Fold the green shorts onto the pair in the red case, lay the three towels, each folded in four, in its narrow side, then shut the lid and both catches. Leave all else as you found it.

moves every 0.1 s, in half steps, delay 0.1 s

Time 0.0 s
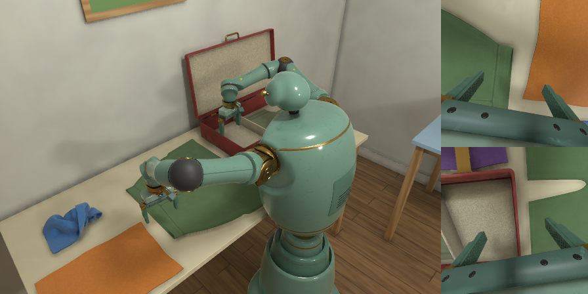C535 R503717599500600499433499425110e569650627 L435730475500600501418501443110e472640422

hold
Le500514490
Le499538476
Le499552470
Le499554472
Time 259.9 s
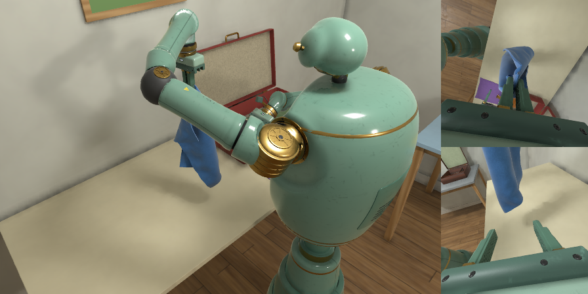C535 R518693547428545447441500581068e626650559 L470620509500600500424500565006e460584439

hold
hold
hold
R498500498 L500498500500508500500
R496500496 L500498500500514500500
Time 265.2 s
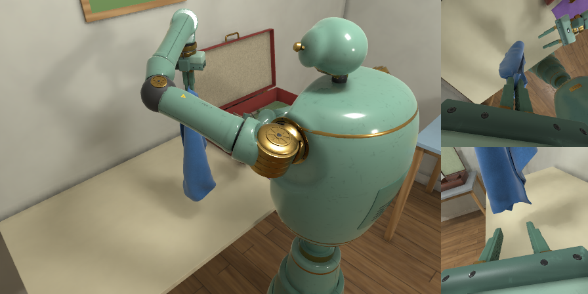C535 R501699524424541449444500583045e613658555 L470620509500600500598500480005e458590442

R496500494 L500500498500516500500
R498500496 L502498498500514500500
R498500498 L502498500500510500500
hold
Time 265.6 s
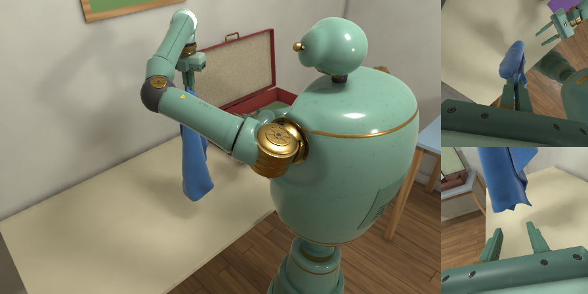C535 R500699523424542449444500583045e612658555 L470620509500600500595500469005e458590442

L500500500
hold
hold
hold
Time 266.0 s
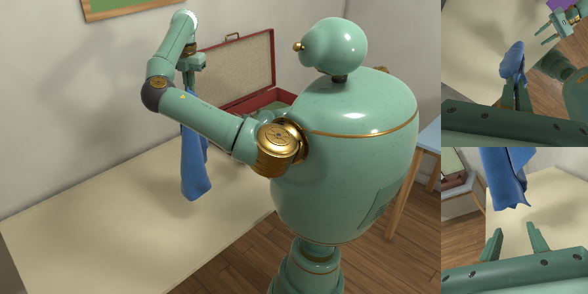C535 R500699523424542449444500583045e612659555 L470620509500600500594500467005e458591442

hold
hold
hold
hold
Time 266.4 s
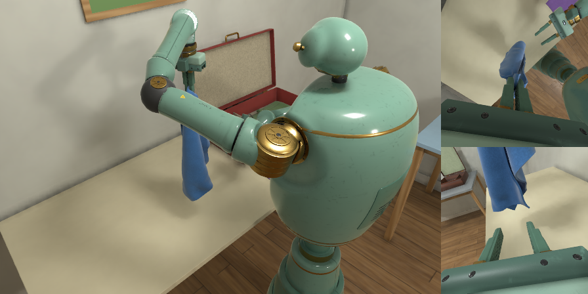C535 R500699523424542449444500583045e612659555 L470620509500600500594500467005e458591442

hold
hold
hold
hold
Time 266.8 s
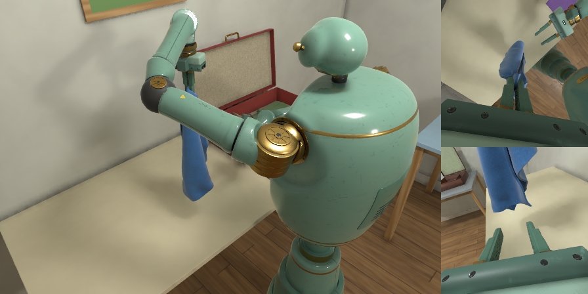C535 R500699523424542449444500583045e612659555 L470620509500600500594500467005e458591442

hold
hold
hold
hold
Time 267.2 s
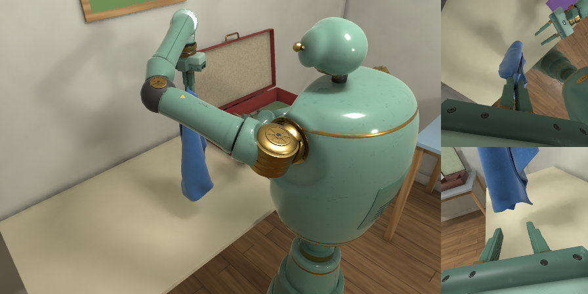C535 R500699523424542449444500583045e612659555 L470620509500600500594500467005e458591442

hold
R492500498500498502500
R482500497500494502500
R476500497500490500500
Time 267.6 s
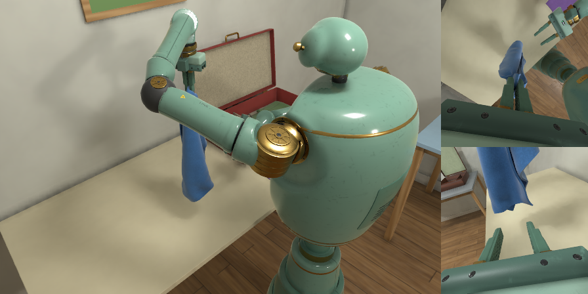C535 R499699522425541448443500582045e611659554 L470620509500600500594500467005e458591442

R470500497500490500500
R466500496500488500500
R464500496500486500500
R462500494500486500500
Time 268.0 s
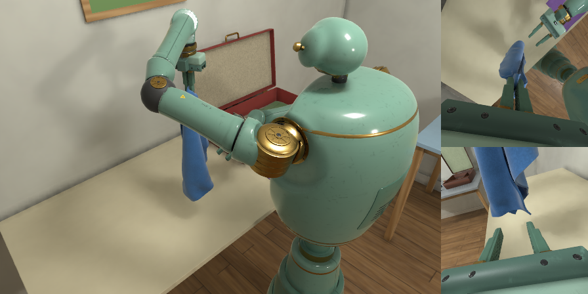C535 R492699521430541441436500577045e603660553 L470620509500600500594500467005e458591442

R462500494502486500500
R462500496502486500500
R464500494500488500500
R464498494500488500500
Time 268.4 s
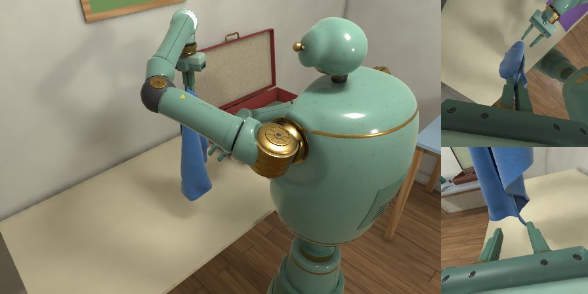C535 R483699520437541434428500569045e590659549 L470620509500600500594500467005e458591442

R470500497500490500500
R474500499500492500500
R480500497500492500500
R488500497
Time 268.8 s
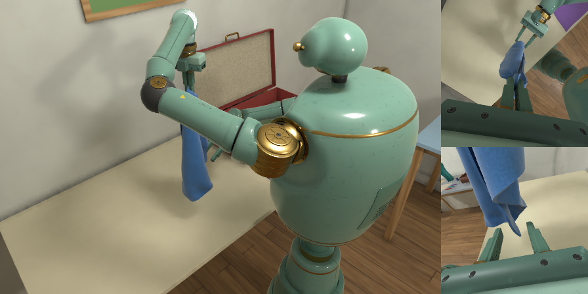C535 R477699519442540429423500563045e578656544 L470620509500600500594500467005e458591442

hold
hold
hold
hold
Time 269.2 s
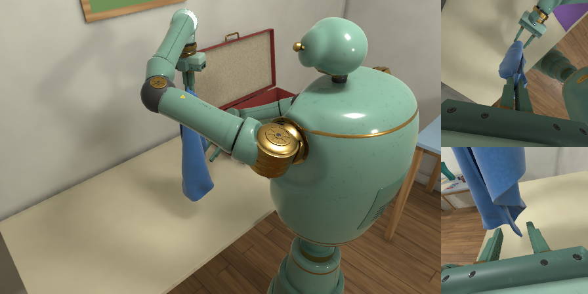C535 R476699519443540428422500562045e575655543 L470620509500600500594500467005e458591442

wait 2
R496502496
R492504492502500500500
R489506487
R487506485500500500497
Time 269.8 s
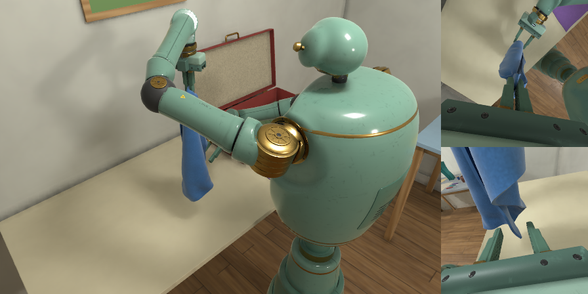C535 R475700518443541429422500562045e573656541 L470620509500600500594500467005e458591442

R487508483
R487508485502500500500
R489506487
R490506492
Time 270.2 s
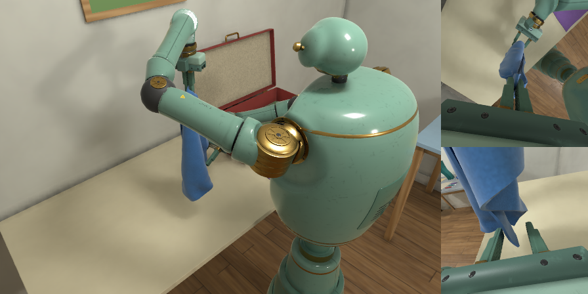C535 R472702515443541429422500562042e570656539 L470620509500600500594500467005e458591442

hold
R500500498500500498500
hold
R500498500500500500486
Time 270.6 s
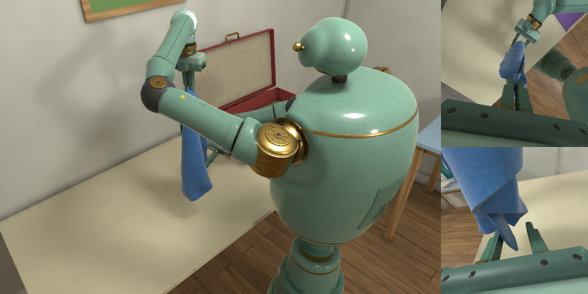C535 R471703513443541429422500562042e569656537 L470620509500600500594500467005e458591442

hold
hold
hold
R500500500500500500486
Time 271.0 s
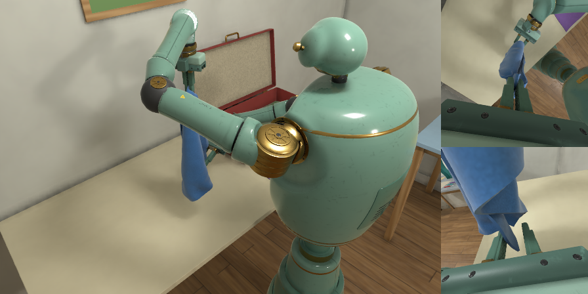C535 R471703514443541429422500562028e569656537 L470620509500600500594500467005e458591442

hold
hold
R502498498500500500486
hold
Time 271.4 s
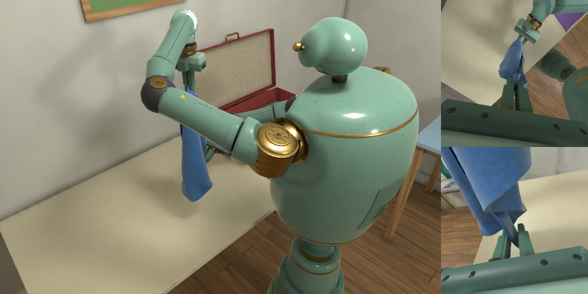C535 R471703514443541429422500562014e568656537 L470620509500600500594500467005e458591442

hold
R500500500
hold
hold
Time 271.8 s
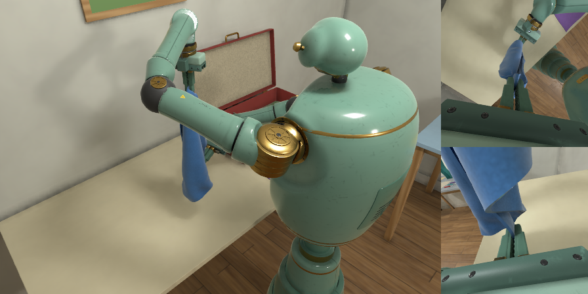C535 R471703513443541429422500562003e569656537 L470620509500600500594500467005e458591442

hold
hold
hold
hold
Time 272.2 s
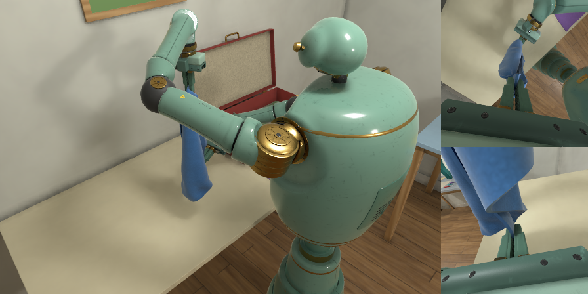C535 R471703513443541429422500562003e569656537 L470620509500600500594500467005e458591442

hold
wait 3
R506500502502500498500 L498500494498494500500
R512498507504500496500 L495504490498486500500
R516498509506500496500 L495504490500484500500
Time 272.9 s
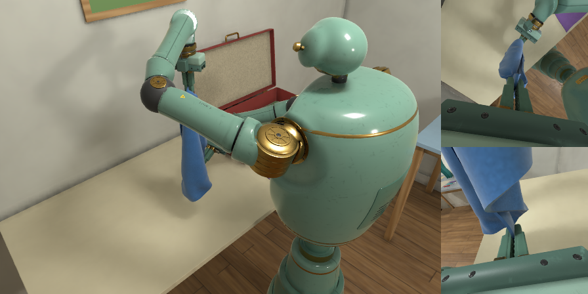C535 R472703514444543429422500562003e569656538 L470621508500600499596500470005e458590442

R516498509506500494500 L495506490500484500500
R515496511506502494500 L493506488500480500500
R518494509506502494500 L493506488500478500500
R520496509506500492500 L493508488500478500500
